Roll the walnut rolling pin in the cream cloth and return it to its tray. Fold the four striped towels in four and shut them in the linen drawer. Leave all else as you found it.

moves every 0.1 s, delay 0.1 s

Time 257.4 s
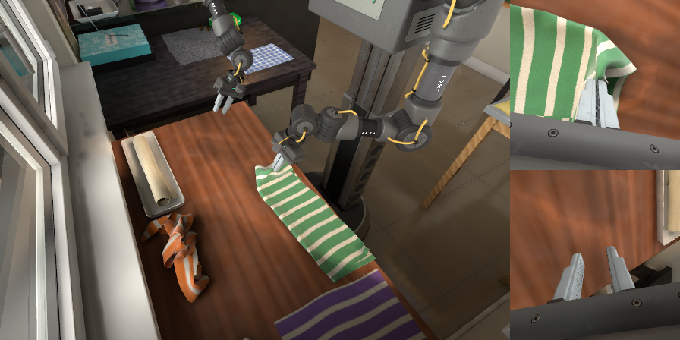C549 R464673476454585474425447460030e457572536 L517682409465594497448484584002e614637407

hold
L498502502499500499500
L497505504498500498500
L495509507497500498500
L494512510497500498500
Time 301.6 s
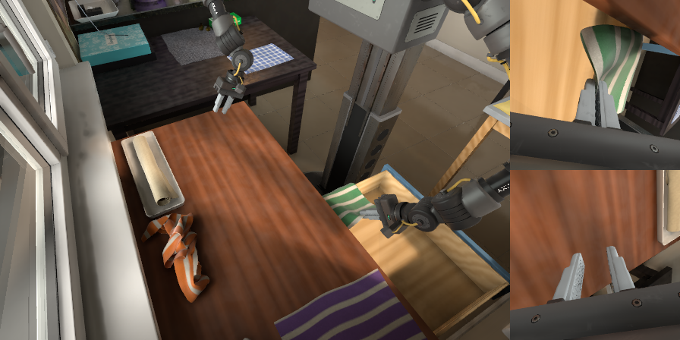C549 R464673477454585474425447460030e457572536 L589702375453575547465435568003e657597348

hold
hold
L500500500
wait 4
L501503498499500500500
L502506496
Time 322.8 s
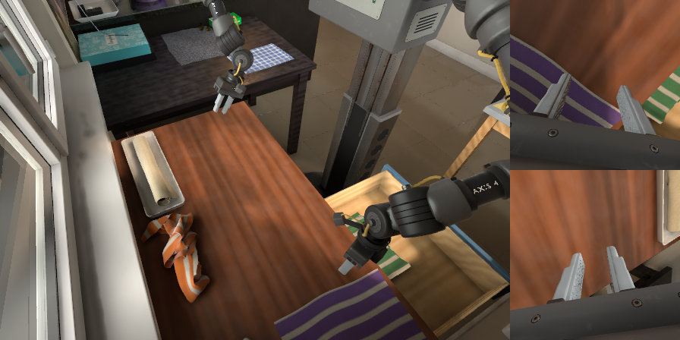C549 R465673477454585474425447460030e457572536 L563682326485599498568511572060e626582327

L483508476500512495500
L484509476500512495500
L485511478499511496500
L486511479499510496500
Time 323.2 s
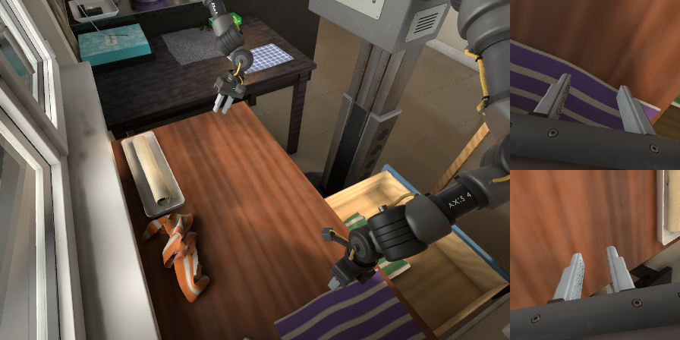C549 R464673477454585474425447460030e457572536 L555686314493600500581506559060e612584327

L487511482499510496500
L488510485500509496500
L492511490499508496500
L495510493499507497500
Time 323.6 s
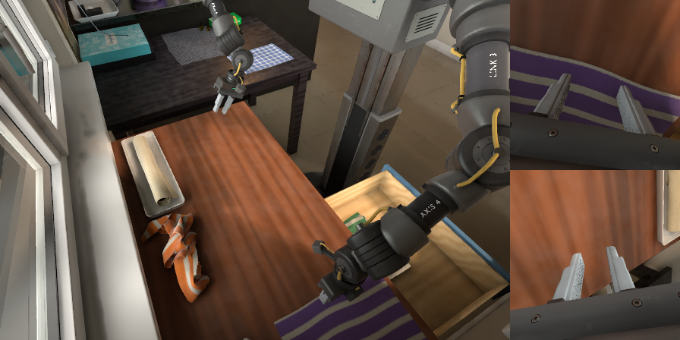C549 R464673477454585474425447460030e457572536 L550691308498600501588501547060e598587330

L498509496
L500509498
L501509500
L501509500500500500500
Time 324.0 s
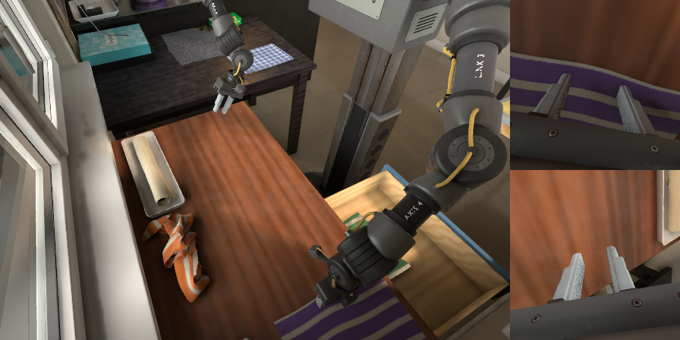C549 R464673477454585474425447460030e457572536 L549695306500600500590500543060e591589332

L500508500
L499506501
hold
hold
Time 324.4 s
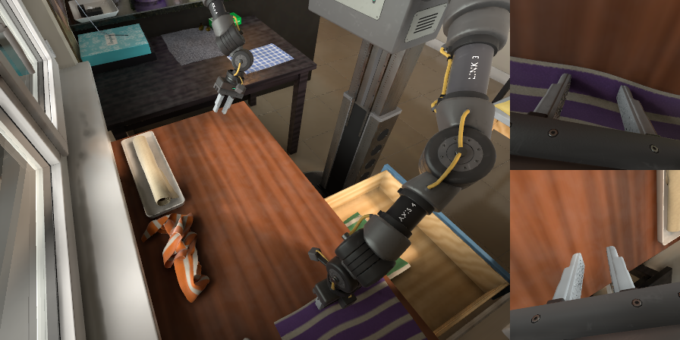C549 R464673477454585474425447460030e457572536 L549697306500600501590500543060e589591334

hold
hold
L501501500
L500502500
L500502500
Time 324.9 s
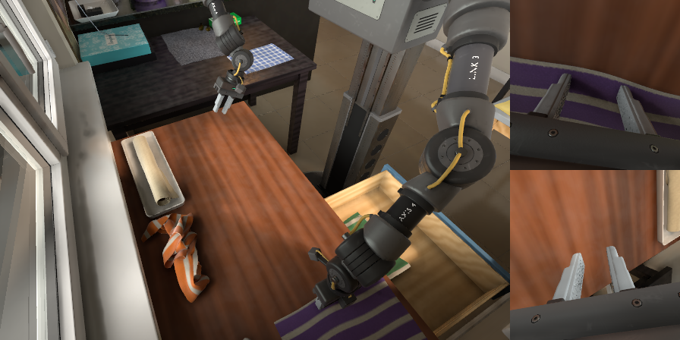C549 R464673477454585474425447460030e457572536 L549698306500600500590500543060e589591334

hold
hold
hold
L499502502
L498502505
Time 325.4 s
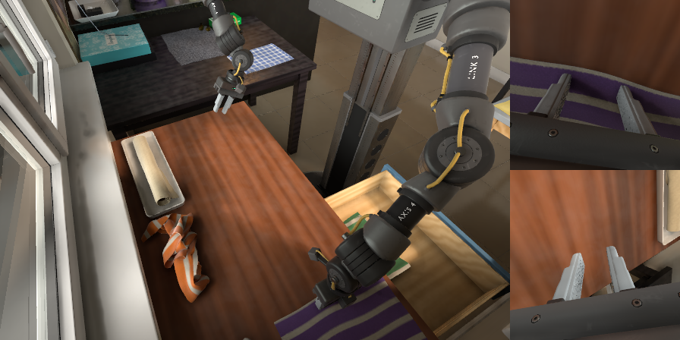C549 R465673477454585474425447460030e457572536 L549698306500600500590500543060e589591334

L496502509501500501500
L494502512
L492502515502500501500
L490502518
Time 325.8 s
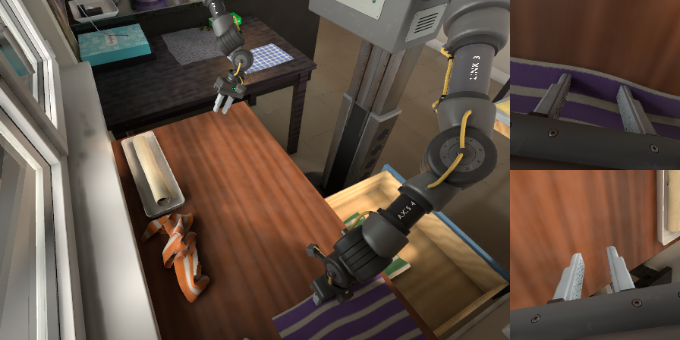C549 R465673477454585474425447460030e457572536 L548698310499600501590500543060e590591334

L489502520502500501500
L488501523
L486501525502500501500
L485501527
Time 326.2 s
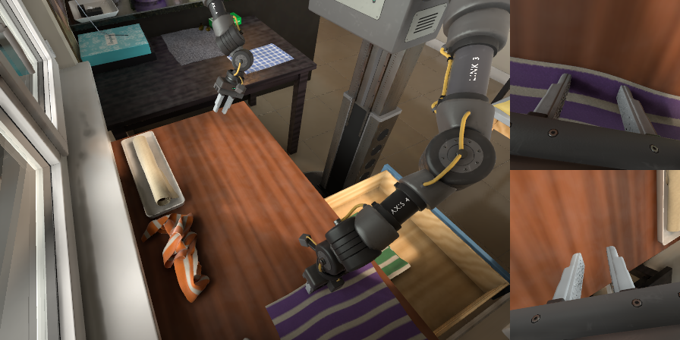C549 R465673477454585474425447460030e457572536 L543698317498600503590500543060e590592335

L485501529502499501500
L484501530502499501500
L483500531502500501500
L482500532502500501500
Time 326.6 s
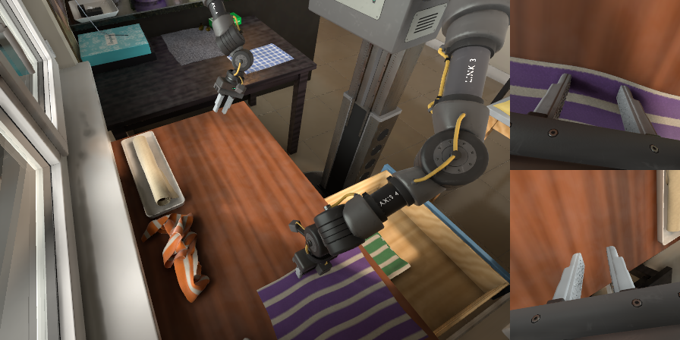C549 R465673477454585474425447460030e457572536 L538698327498600505590500544060e589594336

L483500532502500501500
L482500532502500501500
L483499531502500501500
L483499531502499501500
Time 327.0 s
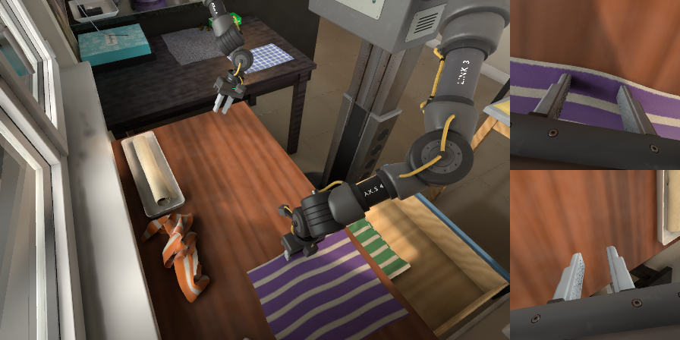C549 R464673477454585474425447460030e457572536 L530697341496600507590500544060e586597339

L484500531502499501500
L484501530502500501500
L484502529502500501500
L484502527502500501500
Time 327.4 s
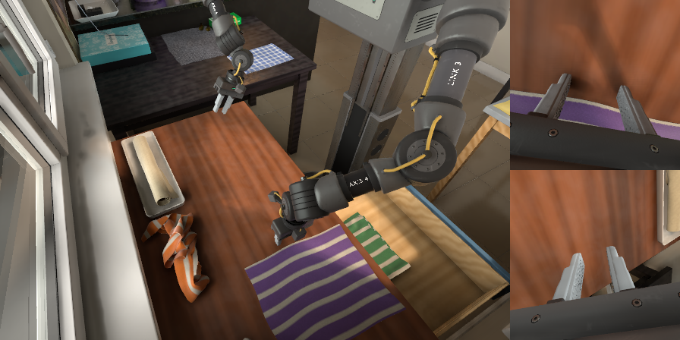C549 R464673477454585474425447460030e457572536 L524697353495599510590500544060e582599343

L486502526502500501500
L485502528502500501500
L484500529503499501500
L484499529503500502500
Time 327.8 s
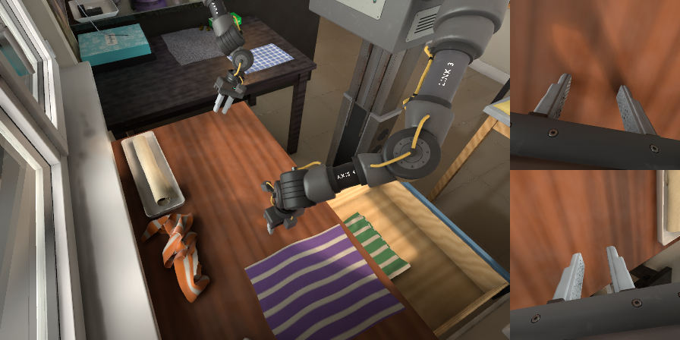C549 R465673476454585474425447460030e457572536 L518698363494599512589500545060e577602347

L484498528503500502500
L485497526502500501500
L485497527502500501500
L484499528502500501500
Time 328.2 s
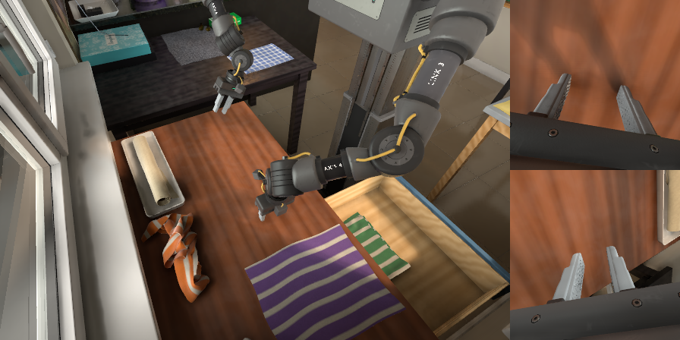C549 R464673477454585474425447460030e457572536 L512697374492599515589500545060e573604352

L484502529503499501500
L483502530503499501500
L483502531502500502500
L483501531502500502500
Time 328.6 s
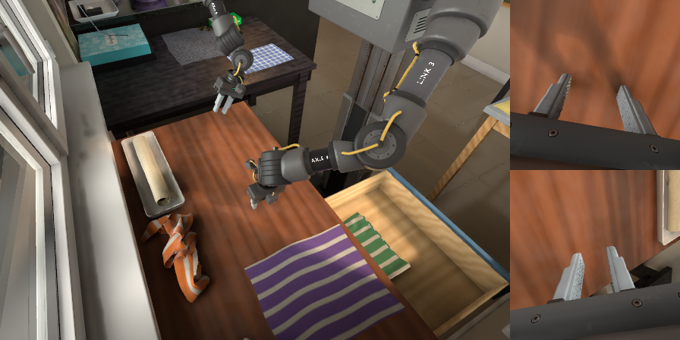C549 R464673477454585474425447460030e457572536 L505697386491598519589500546060e567606358

L483502531502500501500
L483501531503500501500
L482498534503500502500
L499501499500500500500
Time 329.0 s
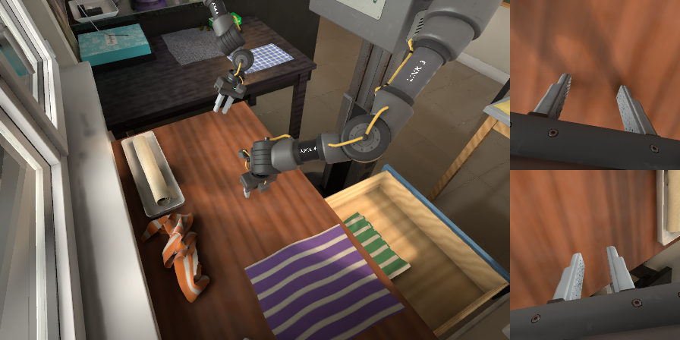C549 R465673476454585474425447460030e457572536 L500697396489597520589500546060e562607365

hold
hold
L500500499
hold
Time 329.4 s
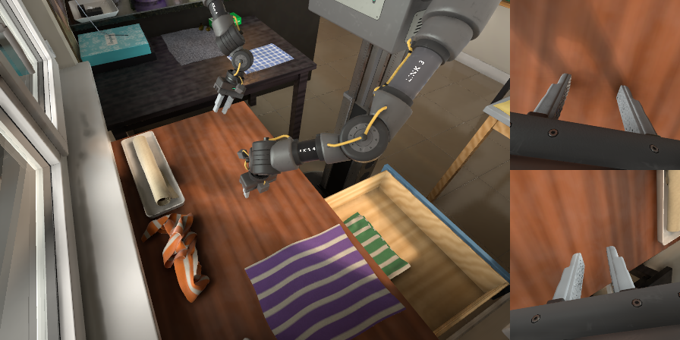C549 R465673477454585474425447460030e457572536 L500697396489597521589500546060e562607365

hold
L500498499
L501496498
L502493497
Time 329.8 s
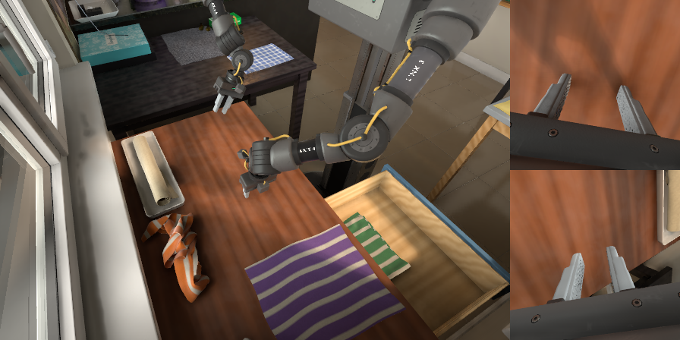C549 R464673477454585474425447460030e457572536 L500697396489597521589500546060e562607365

L503490496
L503489495
L503489494500500500497
L505491492
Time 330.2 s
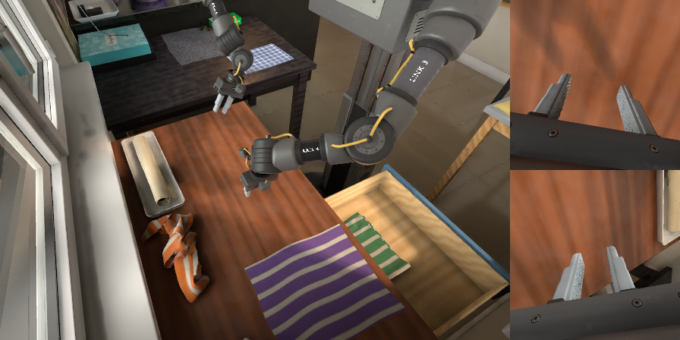C549 R464673477454585474425447460030e457572536 L501693394489597521589500546060e563606362

L506492490499500499495
L508493486498500499500
L510493482497501499500
L513493479497501498500
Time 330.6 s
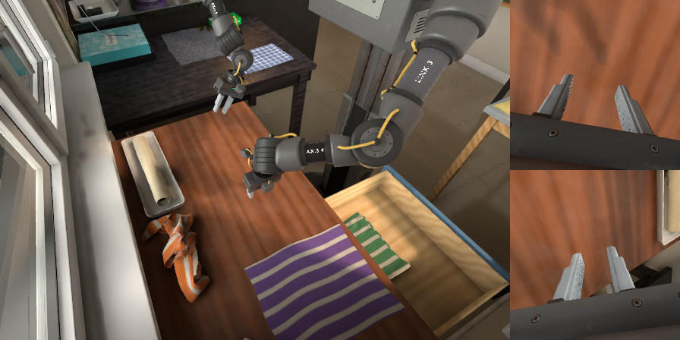C549 R464673477454585474425447460030e457572536 L503690390490598519589500546055e565605359

L514493476496500498495
L515494474496500498500
L516495473496501498500
L516495473497501498500
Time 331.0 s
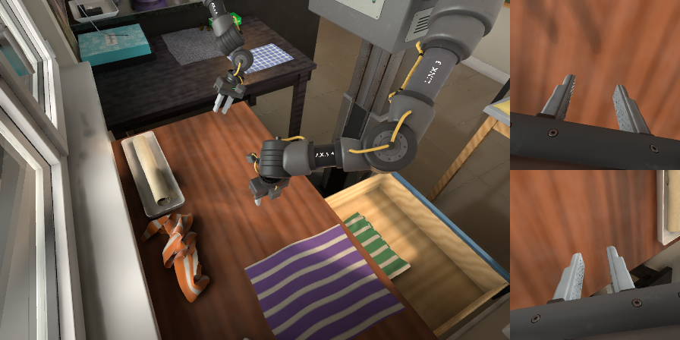C549 R464673477454585474425447460030e457572536 L509687380493599514589500545050e569602353

L516495471497500498495
L516496472497500498500
L515498473497500498497
L516500474497500498500
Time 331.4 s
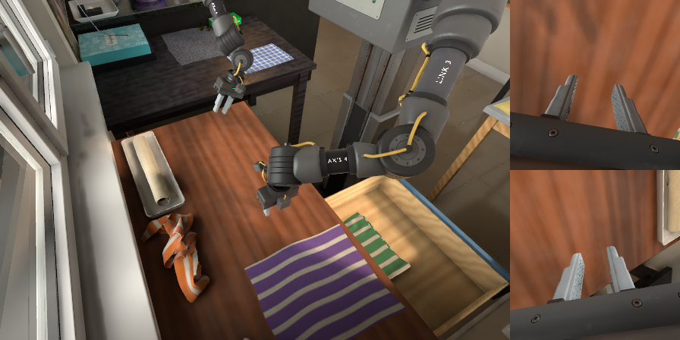C549 R464673477454585474425447460030e457572536 L515686368495599509589500545042e574600347

L515502474497500499500
L516504473497501499500
L517506471497500499495
L517507471497500499500
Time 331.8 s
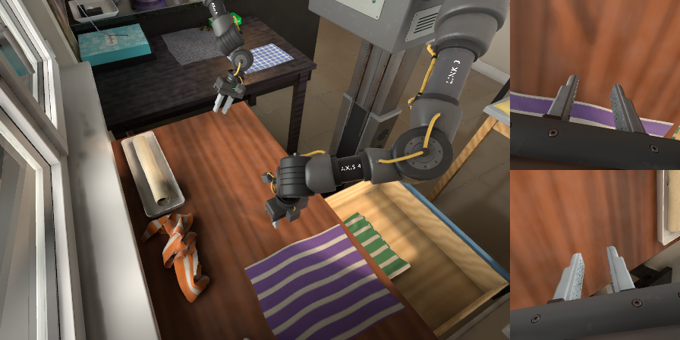C549 R464673477454585474425447460030e457572536 L522687358497600506590500544037e579598343

L517508471497500499500
L515509474498500499500
L514510476498500498495
L511509482498500499500
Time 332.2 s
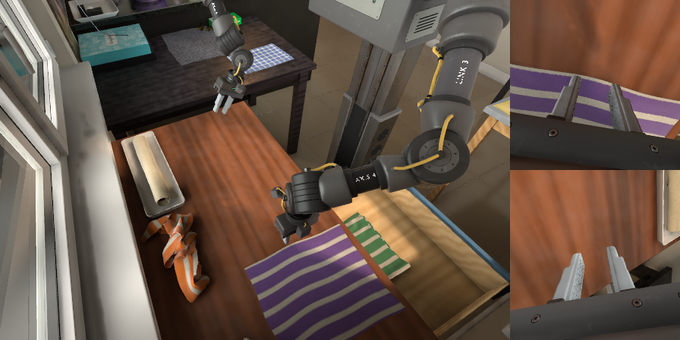C549 R464673477454585474425447460030e457572536 L528690346499600502590500544032e584597340

L508508486498500499500
L506508491
L503508495
L502508497
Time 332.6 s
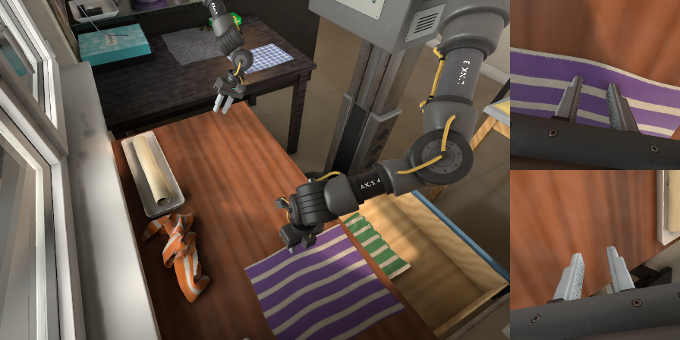C549 R464673477454585474425447460030e457572536 L531693341500600500590500544032e586597339

L501508498
L501506499
L501505499
hold
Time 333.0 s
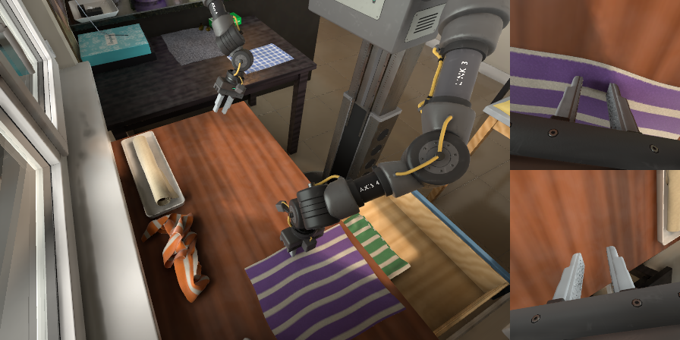C549 R464673477454585474425447460030e457572536 L532696340500600500590500544032e585598340

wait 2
L500500500
L500501500
L500502500
L500503500
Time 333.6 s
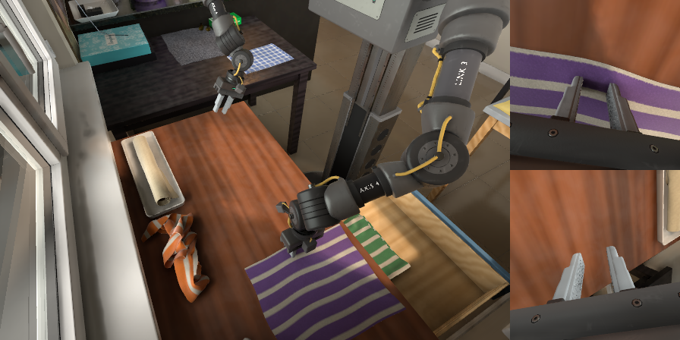C549 R464673477454585474425447460030e457572536 L532697340500600500590500544032e585598340

L500503500
L500503500
L500504500500500500494
L500503500
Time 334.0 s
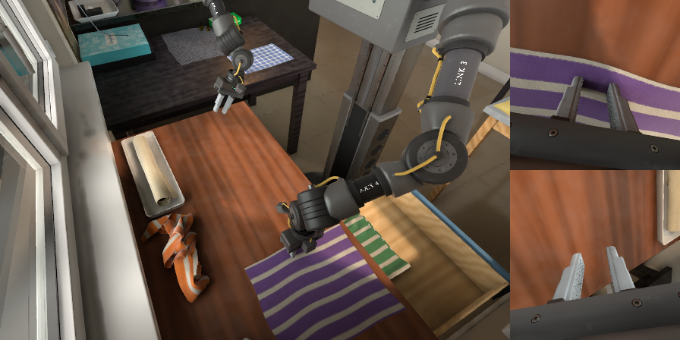C549 R465673477454585473425447460030e457572536 L532698340500600500590500544032e585598341

hold
hold
L501503500500500500496
hold
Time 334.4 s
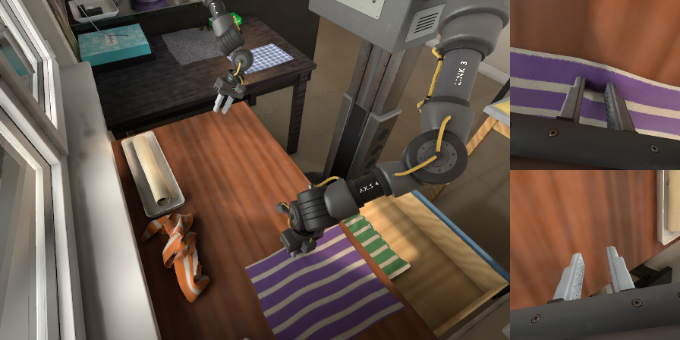C549 R465673477454585474425447460030e457572536 L532698340500600500590500544022e585598341

hold
hold
L500503500500500500495
hold
hold
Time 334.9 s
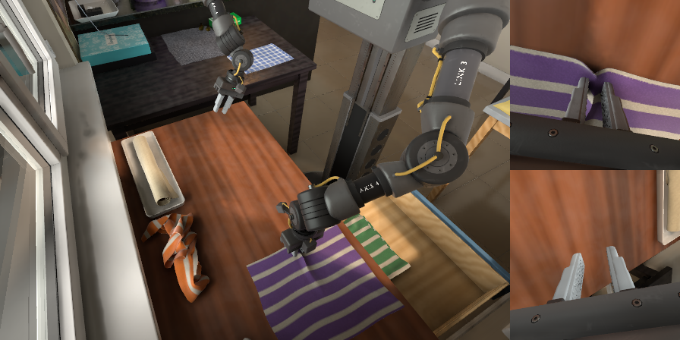C549 R465673477454585473425447460030e457572536 L532698340500600500590500544018e585598341

hold
L500502500500499500495
hold
L500503500
hold
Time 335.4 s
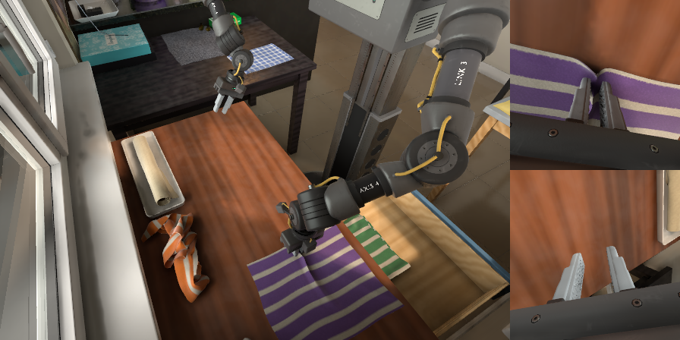C549 R465673477454585474425447460030e457572536 L532698340500600500589500545013e585598341

L501503500500500500496
hold
hold
hold
L500503500499500500497
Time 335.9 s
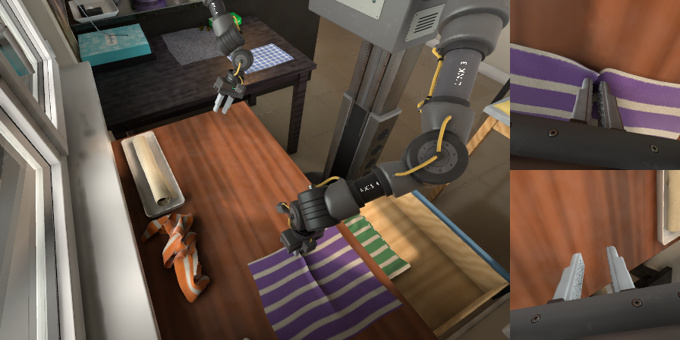C549 R464673477454585473425447460030e457572536 L532698340500600500590500545008e585598341

hold
L500503500500500500504
hold
L501503500500500500495
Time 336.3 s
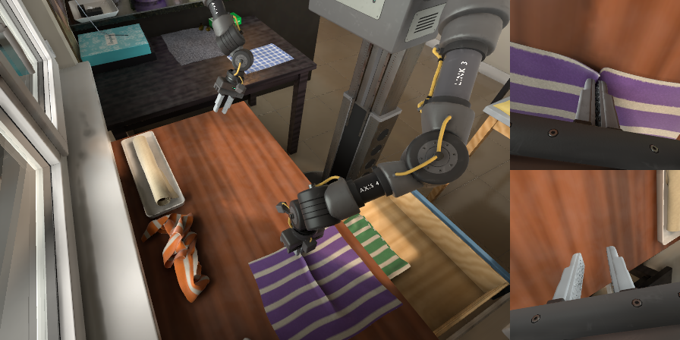C549 R465673477454585473425447460030e457572536 L532698340500600500590501545003e585598341

hold
hold
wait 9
L500500500500500499500
L500497500
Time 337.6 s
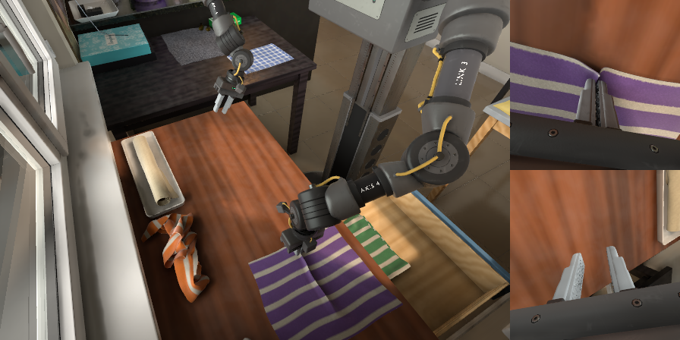C549 R465673477454585473425447460030e457572536 L532698340499600500590501545002e586598341

L500495500
L500493501
L499492501
L499494502
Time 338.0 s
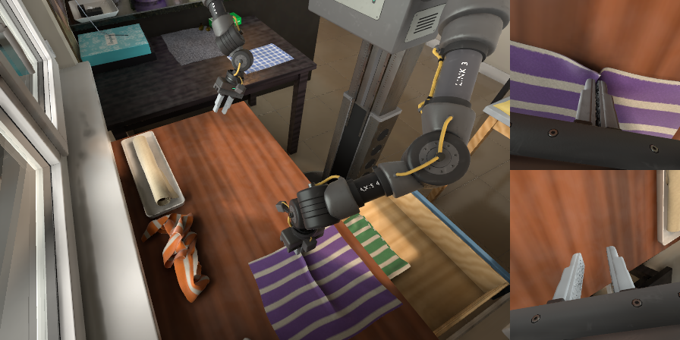C549 R464673476454585474425447460030e457572536 L532696341500600500590500544002e586598340

L498496503501500500500
L497498506
L494499509502500500500
L492499514502500501500
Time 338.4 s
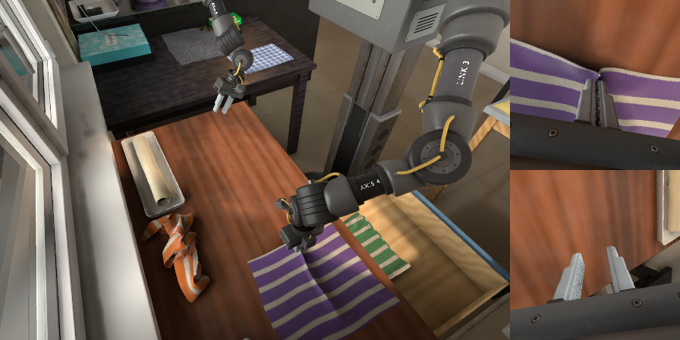C549 R464673477454585474425447460030e457572536 L531694342500600501589500545002e585597340

L490499517502500501500
L489499521502500501500
L487500523502500501500
L487500525502500501500
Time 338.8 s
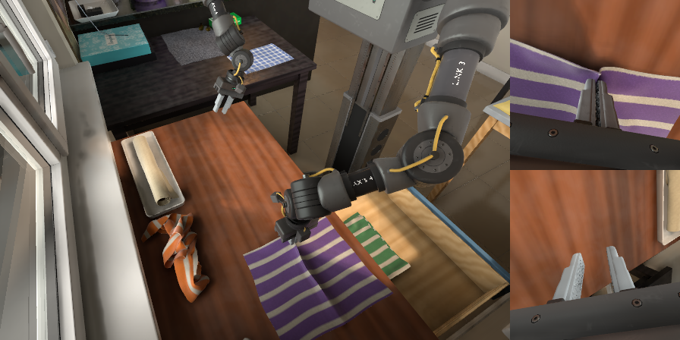C549 R464673477454585474425447460030e457572536 L527694348499600503589499545002e583599342

L485499527502500501500
L485499528502500501500
L484499529502500501500
L483500530502500501500
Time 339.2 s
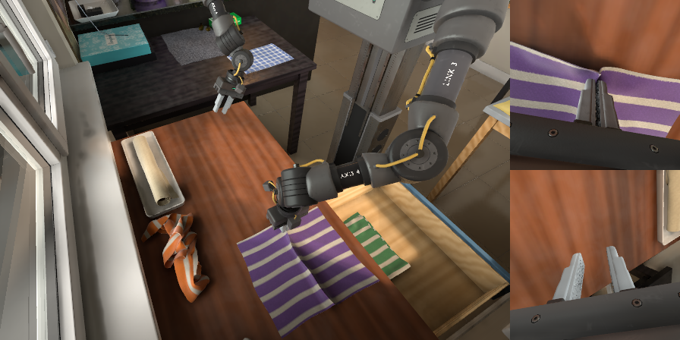C549 R464673477454585474425447460030e457572536 L521693359498600506589499545002e579601346

L483500530503500501500
L483500530503500501500
L484499529502500501500
L484499528502500502500
